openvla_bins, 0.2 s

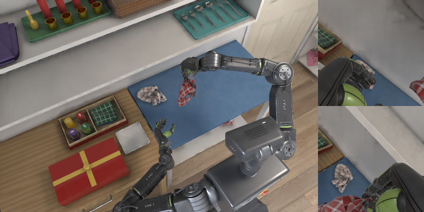R 133 -141 1263, 0 50 87, -68 -64 36, 0, tips 15 37 125, 22 50 126, 4 49 125, -13 47 122, -27 49 110. L 51 91 1369, 52 -59 62, 85 42 -32, 35, tips 15 -22 124, 21 -72 126, 4 -72 126, -13 -72 122, -27 -74 110. Base. Camera 2206, -4 -54 -84

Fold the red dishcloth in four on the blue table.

127 127 128 130 139 148 0 128 128 128 128 128 128 128 128 128 128 128 128 128 128 128 131 126 127 129 126 124 94 128 128 128 128 128 128 128 128 128 128 128 128 128 128 128 128 128 128
